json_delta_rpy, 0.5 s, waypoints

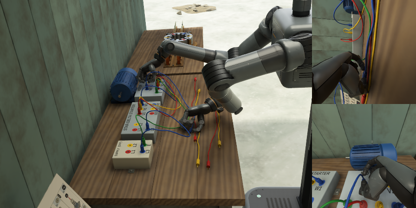R 715 -227 88, 4 65 -76, 97 -22 -14, 4, tips 17 32 107, 25 61 109, 6 44 75, -13 40 67. L 492 106 7, 30 71 -64, -96 21 -20, 10, tips 15 -28 107, 26 -65 109, 6 -44 75, -13 -40 66. Base. Camera 405 1353 814, 15 -87 -47, -99 -12 -10

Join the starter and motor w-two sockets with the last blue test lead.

{"right": {"position": {"x": 0.7, "y": -0.4, "z": 0.1}, "thumb": {"thumb_x": -0.4, "thumb_y": -0.1, "thumb_z": 0.5}, "index": {"index_x": 0.3, "index_y": 0.0, "index_z": 0.0}, "middle": {"middle_x": 0.0, "middle_y": 0.1, "middle_z": -1.1}, "ring": {"ring_x": -0.3, "ring_y": -0.4, "ring_z": -1.6}}, "left": {"position": {"x": 0.2, "y": 1.2, "z": 2.1}, "rotation": {"roll": 0.0, "pitch": -0.3, "yaw": -0.1}, "grip": 0.01, "thumb": {"thumb_x": 1.9, "thumb_y": -4.0, "thumb_z": 1.0}, "index": {"index_x": -0.4, "index_y": 8.8, "index_z": 0.5}, "middle": {"middle_x": 0.0, "middle_y": 0.7, "middle_z": 0.2}, "ring": {"ring_x": -0.4, "ring_y": 0.0, "ring_z": 0.0}}}
